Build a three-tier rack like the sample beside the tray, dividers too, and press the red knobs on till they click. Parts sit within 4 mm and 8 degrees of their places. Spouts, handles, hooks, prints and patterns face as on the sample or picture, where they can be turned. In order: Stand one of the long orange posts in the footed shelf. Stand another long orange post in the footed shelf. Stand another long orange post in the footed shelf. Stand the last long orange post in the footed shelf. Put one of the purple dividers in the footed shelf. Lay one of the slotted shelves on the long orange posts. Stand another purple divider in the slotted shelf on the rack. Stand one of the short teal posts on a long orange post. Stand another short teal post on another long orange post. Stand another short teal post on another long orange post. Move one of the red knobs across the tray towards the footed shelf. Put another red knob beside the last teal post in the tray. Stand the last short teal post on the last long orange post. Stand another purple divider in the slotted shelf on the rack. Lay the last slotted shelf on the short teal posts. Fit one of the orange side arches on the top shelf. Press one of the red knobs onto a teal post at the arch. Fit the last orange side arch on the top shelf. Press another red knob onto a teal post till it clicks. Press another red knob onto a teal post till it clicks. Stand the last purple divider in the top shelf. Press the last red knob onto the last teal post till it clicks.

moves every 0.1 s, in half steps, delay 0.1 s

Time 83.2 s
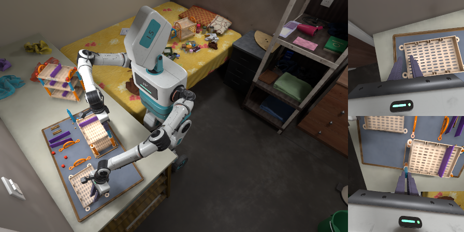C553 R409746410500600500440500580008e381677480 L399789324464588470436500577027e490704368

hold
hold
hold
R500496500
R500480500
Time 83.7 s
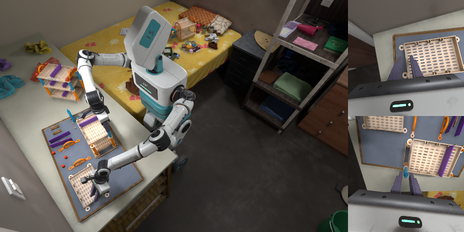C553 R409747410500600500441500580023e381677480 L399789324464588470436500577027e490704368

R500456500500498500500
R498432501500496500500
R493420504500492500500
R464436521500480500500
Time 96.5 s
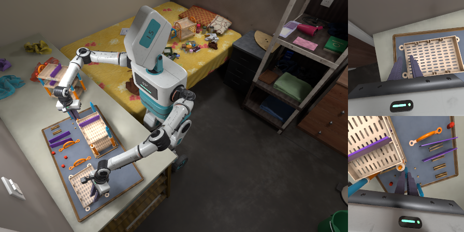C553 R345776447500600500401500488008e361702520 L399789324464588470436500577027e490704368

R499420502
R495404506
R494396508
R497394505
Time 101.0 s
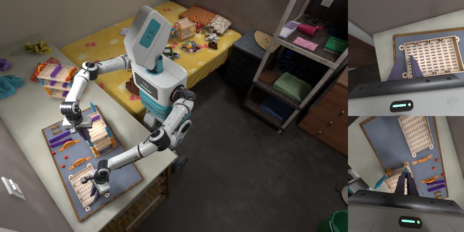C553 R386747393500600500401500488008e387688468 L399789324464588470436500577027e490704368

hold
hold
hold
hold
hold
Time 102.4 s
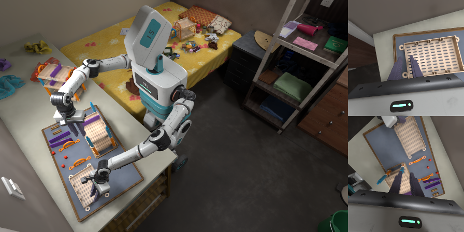C553 R379734390500600492400500496027e389684468 L399789324464588470436500577027e490704368

R438586474477518500500
R440586472478518502500
R440586474478520502500
R440586474478520504500
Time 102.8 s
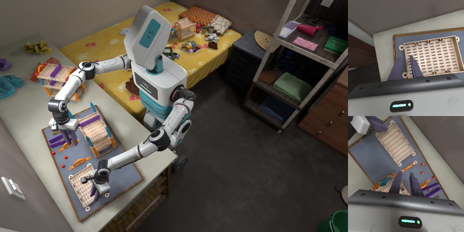C553 R365752384498597477401500510027e380693474 L399789324464588470436500577027e490704368

R438586474478520504500
R438586474478518504500
R436586475479518506500
R437582477479520508500
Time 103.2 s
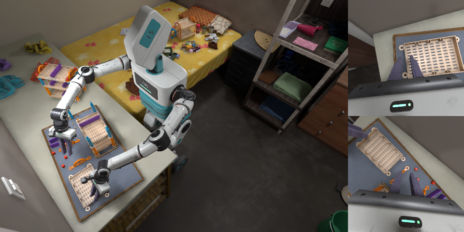C553 R352771378491592462403500524027e375705477 L399789324464588470436500577027e490704368

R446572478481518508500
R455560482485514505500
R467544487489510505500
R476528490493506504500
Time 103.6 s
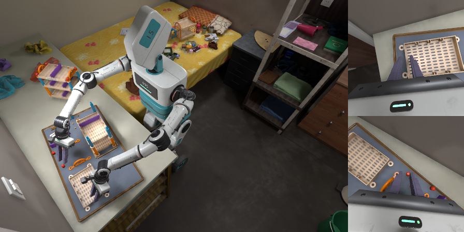C553 R340787374482586452407501537027e375715477 L399789324464588470436500577027e490704368

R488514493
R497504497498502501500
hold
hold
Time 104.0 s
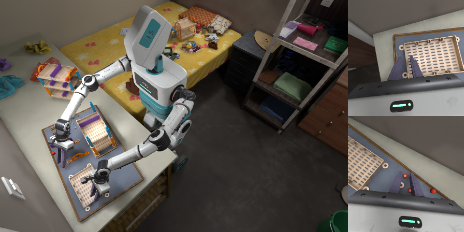C553 R337791372479584450408500539027e376719475 L399789324464588470436500577027e490704368

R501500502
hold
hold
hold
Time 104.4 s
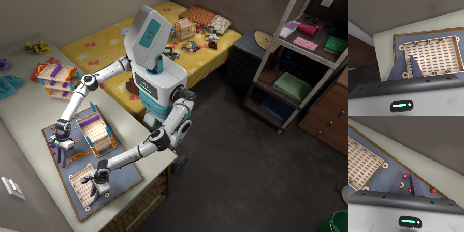C553 R337791373478584450408500540027e376718476 L399789324464588470436500577027e490704368

R502514499
R502526499
R502528499
R500520500
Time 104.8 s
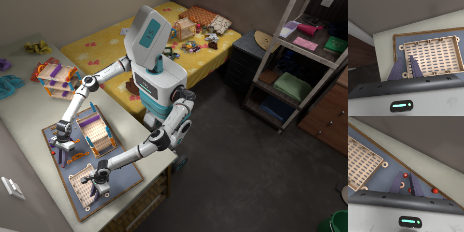C553 R337794373479584450408500540027e377720475 L399789324464588470436500577027e490704368

hold
R500502500
hold
hold
R500500500500500500473
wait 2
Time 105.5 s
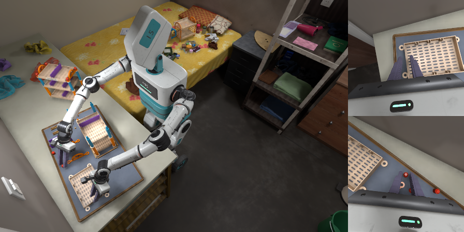C553 R338796373478584450408500540027e377721475 L399789324464588470436500577027e490704368

hold
hold
hold
R500490500
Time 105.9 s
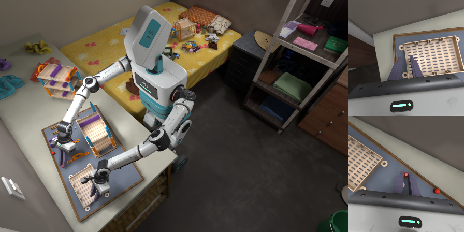C553 R338796373478584450408500540016e377721475 L399789324464588470436500577027e490704368

R500470500
R498446501
R500426500500498500500
R502420514500490500500
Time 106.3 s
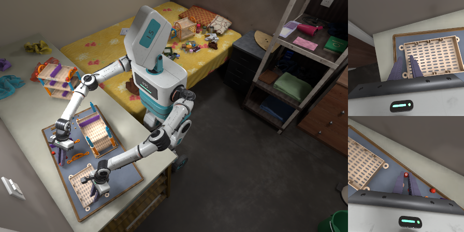C553 R337788373478584450408500540015e376718476 L399789324464588470436500577027e490704368

R504424541500478500500e461452559 Le500500500
R506444569499468498500
R508474590501464498500
R508498600502464499500
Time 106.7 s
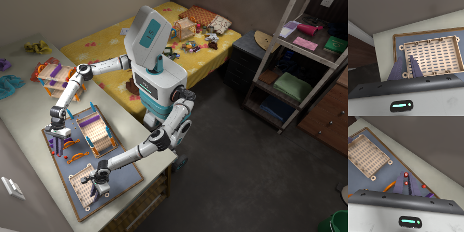C553 R338774383487584447403500523015e368709488 L399789324464588470436500577027e490704368

R507510602502464499500
R508520604501464498500
R508526604499464498500
R507532602500464500500
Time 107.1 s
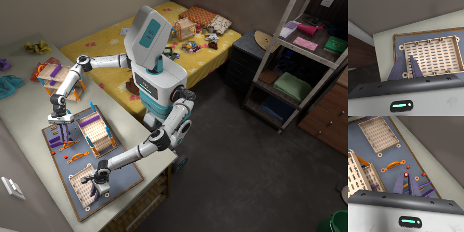C553 R340776405501584445400500497015e361710511 L399789324464588470436500577027e490704368

R506538598502466499500
R506544584501468498500
R507550565501472498500
R504548541500478500500
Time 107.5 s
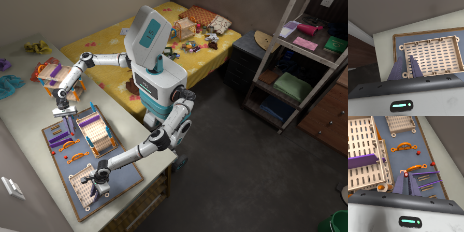C553 R341784425515584447404500473015e361716528 L399789324464588470436500577027e490704368

R502540522501484502500
R500534508
R501530502500496500500
R500526500
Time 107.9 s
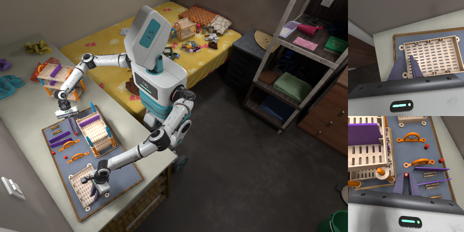C553 R342793429520584449407500463015e361720529 L399789324464588470436500577027e490704368

R500518500500500500500
R502510499
hold
hold
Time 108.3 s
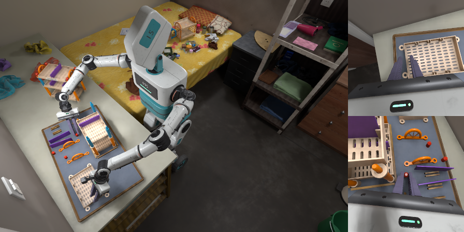C553 R342796429520584449407500463015e361722529 L399789324464588470436500577027e490704368

hold
R498500501500500500512
hold
R500500500
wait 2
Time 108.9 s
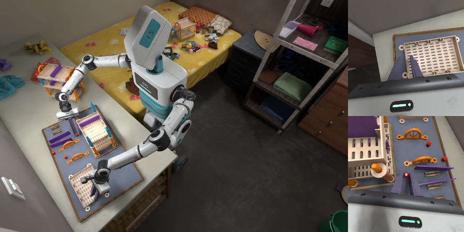C553 R342796429520584449407500463027e361722529 L399789324464588470436500577027e490704368

hold
R500488500
R500470500
R497456497500508500500
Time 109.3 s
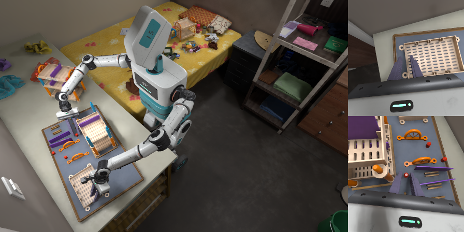C553 R342794429520584449407500463027e361721529 L399789324464588470436500577027e490704368

R494452493500520500500e498472515
R488454487500530500500e497468509
R481456478500534500500
R476460469500536500500
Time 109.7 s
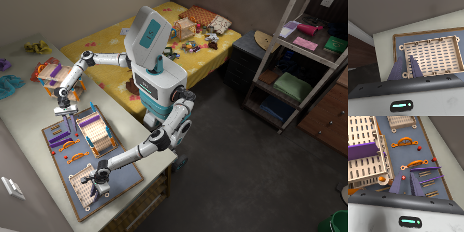C553 R340784427511584447402500479027e361716531 L399789324464588470436500577027e490704368

R472466462500536500500
R471474458500538500500
R469480457500538500500
R466484456500538500500
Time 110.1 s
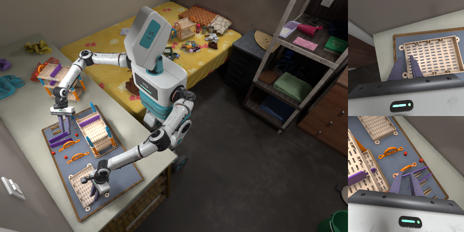C553 R334777419496584446400500506027e360711527 L399789324464588470436500577027e490704368

R466486456500538500500
R466490456500538500500
R466494456500536500500
R466496456500536500500
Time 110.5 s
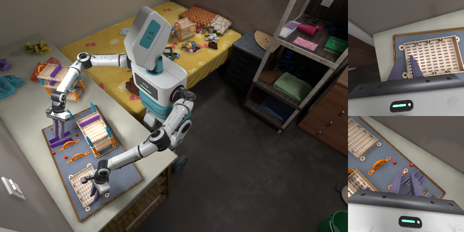C553 R326775409482584449406500534027e361708516 L399789324464588470436500577027e490704368

R466500456498538501500
R469506457498538501500
R469514459501538502500
R471524465501538502500
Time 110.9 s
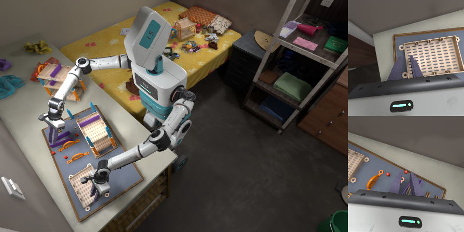C553 R319775400469584456419501559027e363708502 L399789324464588470436500577027e490704368

R477536471500538500500
R482544482500532500500
R491548492501524502500
R496544499499514502500
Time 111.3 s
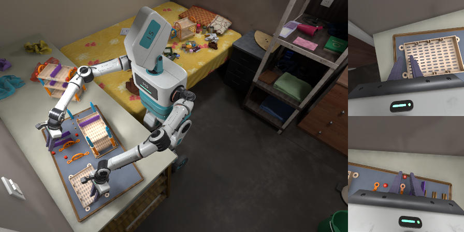C553 R315783394458584466437500577027e369711487 L399789324464588470436500577027e490704368

R498538501498506501500
R498526501
R502512499
hold
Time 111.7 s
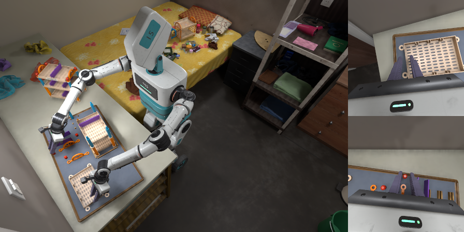C553 R314791394457584467440500580027e370716484 L399789324464588470436500577027e490704368

hold
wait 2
R502508499
R502516499
R502522499
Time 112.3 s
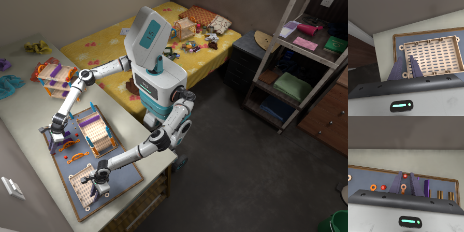C553 R315791394456584467440500580027e370716484 L399789324464588470436500577027e490704368

R502520499
R502516499
R499510498
R498506501
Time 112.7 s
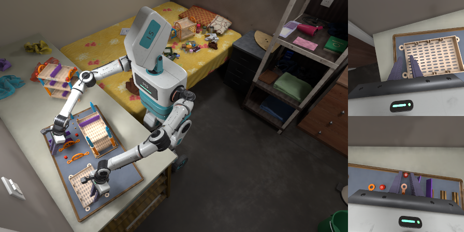C553 R315795394457584467440500580027e371718484 L399789324464588470436500577027e490704368

hold
hold
R500500500
R500500500500500500473
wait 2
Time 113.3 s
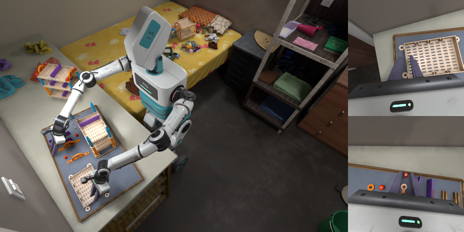C553 R315796394457584467440500580027e371719483 L399789324464588470436500577027e490704368

hold
hold
hold
R500496500
R500480500
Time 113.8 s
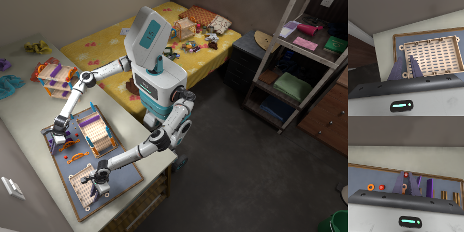C553 R315796394457584467440500580016e371719484 L399789324464588470436500577027e490704368

R501460502500502500500
R500440515500512500500e490454509
R499432532502522499500e487448520
R498442563502530499500e479454544
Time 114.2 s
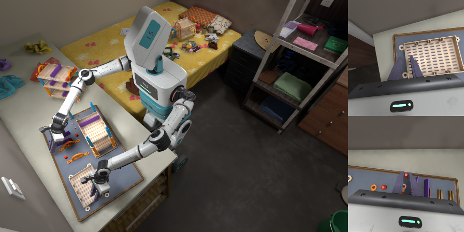C553 R315788396455584469443500582016e370713485 L399789324464588470436500577027e490704368

R499462590502534499500e474460562
R497480603500536500500e476466566
R499494609499536498500
R499504609501536498500
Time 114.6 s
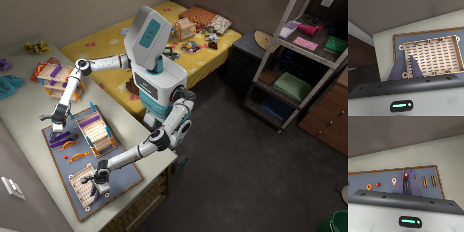C553 R314779413449584481465500594016e365704497 L399790324464588470436500577027e490704368

R499512609502538499500
R500520606502538499500
R501530602502536499500
R500540584502532499500
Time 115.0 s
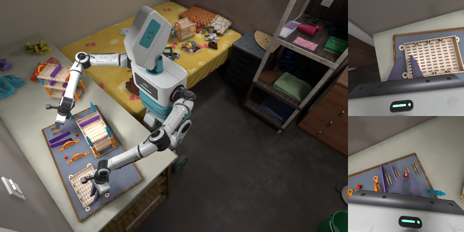C553 R314781436446584495492500600016e361703511 L399789324464588470436500577027e490704368

R501544560502526499500
R501540533500518500500
R501534516500512500500
R500530506500508500500
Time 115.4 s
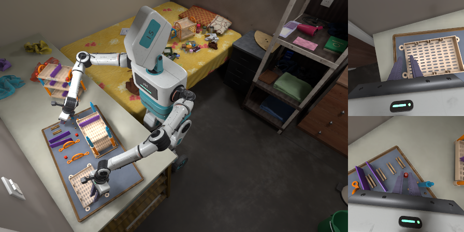C553 R314789450446584506511500599016e361706516 L399789324464588470436500577027e490704368

R501530502
R499522498e501504489
R499514498
hold
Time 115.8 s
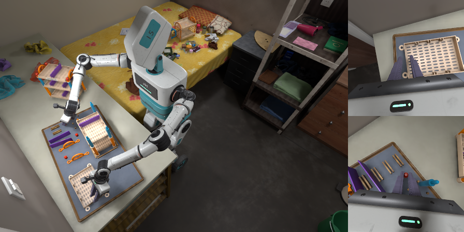C553 R314795451446584508515500599016e361709513 L399789324464588470436500577027e490704368

R501504502
hold
hold
hold
R500500500502500499510
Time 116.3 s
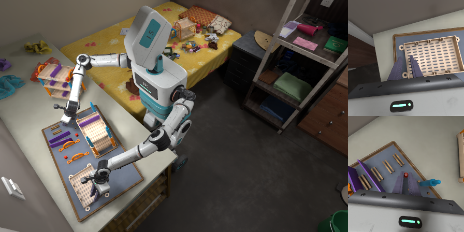C553 R314796451446584508515500599016e361709513 L399789324464588470436500577027e490704368

R500500500502500499508
R500500500
hold
R500498500
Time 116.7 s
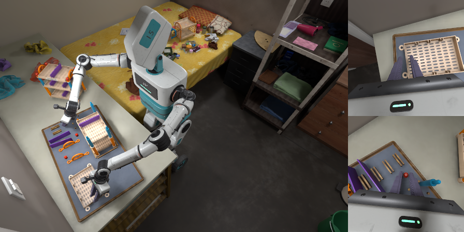C553 R314796451446584509515499599024e361709513 L399789324464588470436500577027e490704368

R500480500
R500458500
R498438501499500496500
R496426501498500492500
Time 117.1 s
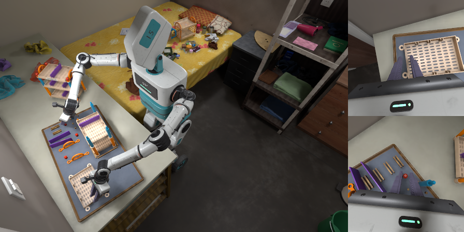C553 R315790451446584509515499599024e361707514 L399789324464588470436500577027e490704368

R501428504497500482500
R507438510495500470500
R512446519496500464500
R519450528495500462500
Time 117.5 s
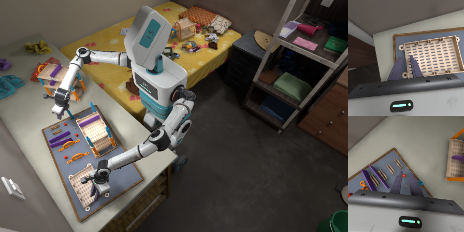C553 R315775452461592506515500599024e361701519 L399789324464588470436500577027e490704368

R522458539496500464500
R524470547496500466500
R524486545495500468500
R520500538496500474500
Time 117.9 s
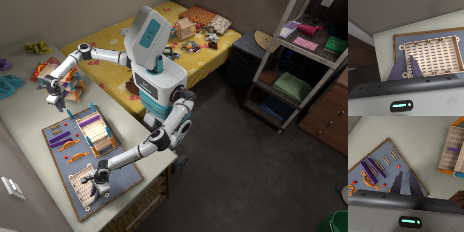C553 R320767461487599502514500599024e361699527 L399789324464588470436500577027e490704368

R514512525499500482500
R507516510499500488500
R503510503500500492500
R500504500
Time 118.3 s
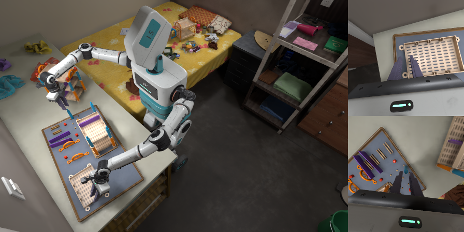C553 R323769466500600500514500599024e361701531 L399789324464588470436500577027e490704368

hold
hold
hold
R500522500e501502502
R500542500e501506502
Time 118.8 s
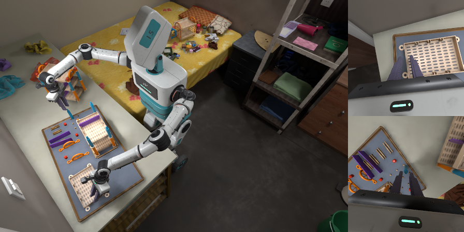C553 R323769466501600500514500599024e361701530 L399789324464588470436500577027e490704368

R500544500
R500532500
R500516500
hold
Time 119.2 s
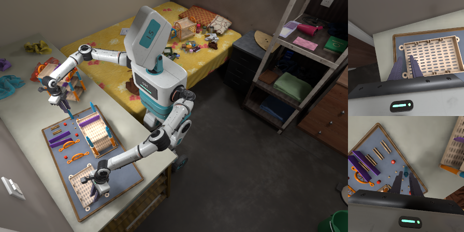C553 R323778465501600500514500599024e361703529 L399789324464588470436500577027e490704368

R500500500
hold
R500500500501500502476
hold
hold
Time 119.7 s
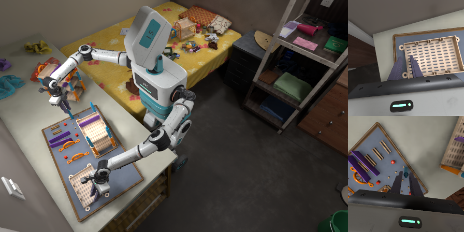C553 R323778465500600501514499599024e361703530 L399789324464588470436500577027e490704368

hold
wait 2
R500496500
R500482500
R500462500
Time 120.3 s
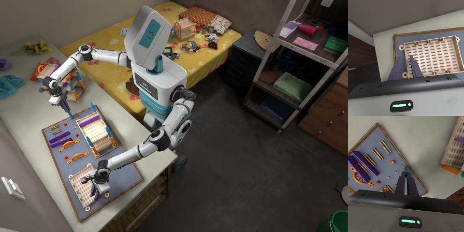C553 R323778466500600501514499599008e361703530 L399789324464588470436500577027e490704368

R499438502
R499422502
R507414494500496500500
R522412481500490500500
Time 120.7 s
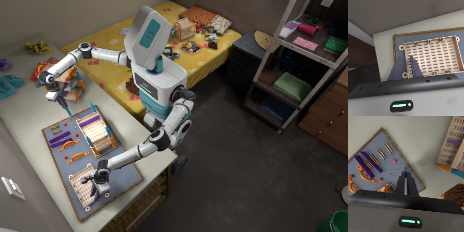C553 R322766466500600500514500599008e362699530 L399789324464588470436500577027e490704368

R540420465500486500500
R553434455500486500500
R562448448501486498500
R569456442501486498500
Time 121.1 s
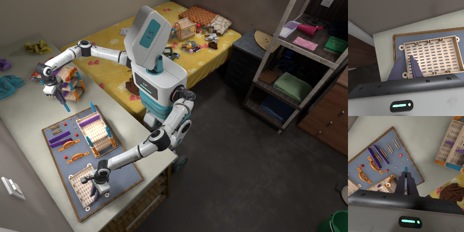C553 R330748459499600500505500600008e362693527 L399789324464588470436500577027e490704368

R572462439500486500500e508472462
R570468442500486500500e510472462
R562478448499488498500
R552488456499490498500
